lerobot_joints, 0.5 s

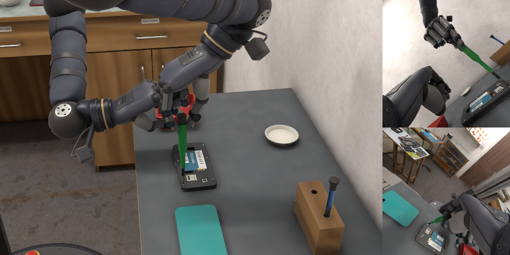R joints 75 24 -105 76 104 -98 -145, 445 -160 1023, -2 0 -100, -95 -31 2, 1, tips 15 37 124, 16 62 125, 7 45 63, -10 43 56, -22 42 51. L joints 14 -2 -84 63 -82 -92 103, 434 -48 961, 83 26 -49, -51 2 -86, 0, tips 21 -44 81, 17 -48 124, 6 -44 74, -10 -40 66, -23 -38 60. Torso joints 921. Base. Camera 509 -868 1489, -6 83 -56, 100 7 -1
{"right_j1.pos": 75.4, "right_j2.pos": 23.6, "right_j3.pos": -104.6, "right_j4.pos": 76.2, "right_j5.pos": 104.1, "right_j6.pos": -98.0, "right_j7.pos": -145.1, "right_grip.pos": 1, "right_thumb_x.pos": 15.5, "right_thumb_y.pos": 37.2, "right_thumb_z.pos": 124.2, "right_index_x.pos": 15.7, "right_index_y.pos": 61.7, "right_index_z.pos": 124.8, "right_middle_x.pos": 6.7, "right_middle_y.pos": 44.7, "right_middle_z.pos": 63.1, "right_ring_x.pos": -9.8, "right_ring_y.pos": 43.0, "right_ring_z.pos": 56.1, "right_little_x.pos": -21.8, "right_little_y.pos": 41.5, "right_little_z.pos": 50.9, "left_j1.pos": 14.3, "left_j2.pos": -2.4, "left_j3.pos": -84.1, "left_j4.pos": 63.4, "left_j5.pos": -81.8, "left_j6.pos": -92.0, "left_j7.pos": 103.4, "left_grip.pos": 0, "left_thumb_x.pos": 21.1, "left_thumb_y.pos": -44.0, "left_thumb_z.pos": 80.6, "left_index_x.pos": 17.2, "left_index_y.pos": -47.9, "left_index_z.pos": 124.4, "left_middle_x.pos": 6.1, "left_middle_y.pos": -43.7, "left_middle_z.pos": 74.1, "left_ring_x.pos": -10.2, "left_ring_y.pos": -40.4, "left_ring_z.pos": 66.4, "left_little_x.pos": -22.6, "left_little_y.pos": -38.3, "left_little_z.pos": 60.1, "t1.pos": 921.3, "forward.pos": 0.0, "left.pos": 0.0, "turn_left.pos": 0.0}

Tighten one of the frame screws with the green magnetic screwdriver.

{"right_j1.pos": 73.5, "right_j2.pos": 29.1, "right_j3.pos": -101.2, "right_j4.pos": 75.5, "right_j5.pos": 111.5, "right_j6.pos": -90.7, "right_j7.pos": -130.0, "right_grip.pos": 0, "right_thumb_x.pos": 18.5, "right_thumb_y.pos": 56.3, "right_thumb_z.pos": 117.1, "right_index_x.pos": 18.5, "right_index_y.pos": 43.9, "right_index_z.pos": 118.2, "right_middle_x.pos": 6.7, "right_middle_y.pos": 44.8, "right_middle_z.pos": 63.1, "right_ring_x.pos": -10.0, "right_ring_y.pos": 42.4, "right_ring_z.pos": 55.7, "right_little_x.pos": -21.2, "right_little_y.pos": 40.8, "right_little_z.pos": 51.5, "left_j1.pos": 14.3, "left_j2.pos": -2.4, "left_j3.pos": -84.0, "left_j4.pos": 63.7, "left_j5.pos": -81.7, "left_j6.pos": -92.0, "left_j7.pos": 103.1, "left_grip.pos": 0, "left_thumb_x.pos": 21.1, "left_thumb_y.pos": -43.9, "left_thumb_z.pos": 80.6, "left_index_x.pos": 16.8, "left_index_y.pos": -47.8, "left_index_z.pos": 125.0, "left_middle_x.pos": 5.9, "left_middle_y.pos": -43.9, "left_middle_z.pos": 74.8, "left_ring_x.pos": -9.9, "left_ring_y.pos": -40.3, "left_ring_z.pos": 66.1, "left_little_x.pos": -22.6, "left_little_y.pos": -38.4, "left_little_z.pos": 60.0, "t1.pos": 919.9, "forward.pos": 0.2, "left.pos": -0.1, "turn_left.pos": 0.0}
